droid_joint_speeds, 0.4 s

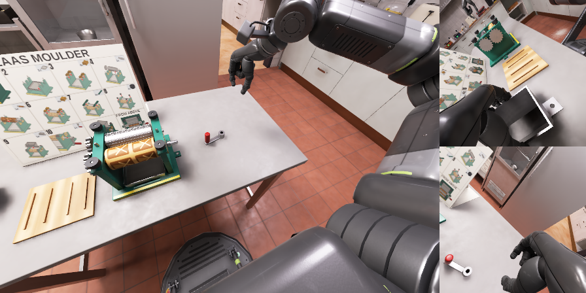R joints 138 64 -111 112 89 -69 39, 504 -274 1012, -1 0 -100, 99 16 -1, 21, tips 15 22 124, 15 72 125, 6 44 74, -10 40 66, -21 39 59. L joints 94 65 -84 50 124 -97 -100, 489 506 856, 0 0 -100, -6 100 0, 81, tips 16 1 125, 21 -96 126, 4 -94 125, -13 -95 122, -27 -90 109. Torso joints 191. Base. Camera 141 -32 1265, 53 -29 -80, -40 -91 6

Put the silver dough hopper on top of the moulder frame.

[0.00, 0.00, 0.00, 0.00, 0.00, 0.00, 0.00, 0.79, 0.000, 0.000, 0.000, 0.000, 0.000, 0.000, 0.000, 0.000, 0.000, 0.000, 0.000, 0.000, 0.000, 0.000, 0.000, 0.27, 0.05, 0.13, 0.15, -0.08, -0.17, 0.40, 0.31, 0.000, 0.000, 0.000, 0.000, 0.000, 0.000, 0.000, 0.000, 0.000, 0.000, 0.000, 0.000, 0.000, 0.000, 0.000, 0.000, 0.000, 0.000, 0.000]
